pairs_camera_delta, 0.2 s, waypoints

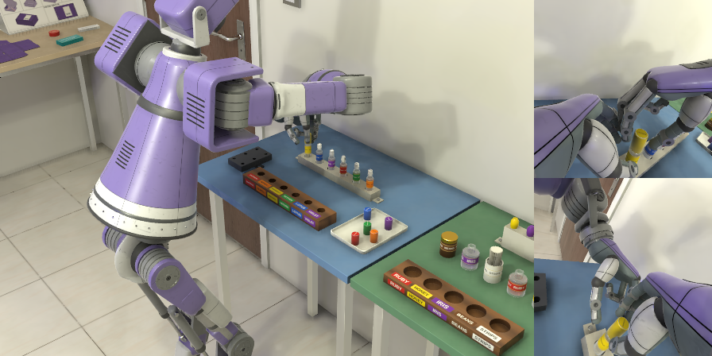R 125 -131 2095, 4 86 52, 13 -52 85, 29, tips 15 25 125, 24 69 126, 7 68 125, -10 40 66. L 116 -120 2125, 26 86 -43, -96 17 -24, 34, tips 15 -22 125, 23 -71 125, 6 -71 125, -10 -41 66. Base. Camera 1868, -3 -86 -51

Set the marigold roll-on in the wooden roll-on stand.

R: position x=+0 y=+3 z=+0 rotation rx=-0.3 ry=+0.0 rz=+0.1 grip=-7 thumb thumb_x=+0 thumb_y=+6 thumb_z=+0 index index_x=+0 index_y=-5 index_z=+0 middle middle_x=+0 middle_y=-4 middle_z=+1 ring ring_x=+0 ring_y=+0 ring_z=+0 | L: position x=+0 y=-2 z=-1 rotation rx=+0.1 ry=+0.1 rz=-0.2 grip=+1 thumb thumb_x=+0 thumb_y=+0 thumb_z=+0 index index_x=+0 index_y=+1 index_z=-1 middle middle_x=+0 middle_y=+0 middle_z=+0 | base forward=+0 left=+0 turn_left=+0.0
